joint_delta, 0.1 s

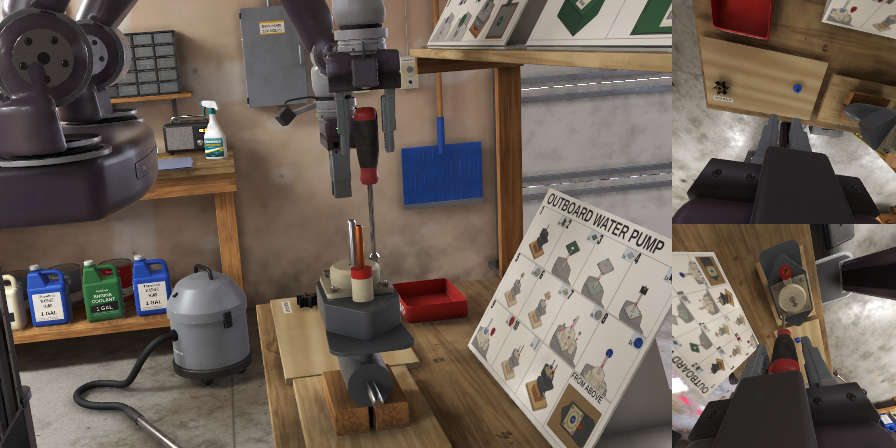R joints -18 19 23 92 0 46 115, 444 -62 390, -1 0 -100, -99 12 0, 48. L joints -1 30 24 101 0 25 1, 437 184 284, 0 0 -100, 1 -100 0, 19. Torso joints 991. Base. Camera 267 -1110 533, 12 97 -23, 99 -14 -7

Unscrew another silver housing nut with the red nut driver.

R500500500499502501679460 B500500500
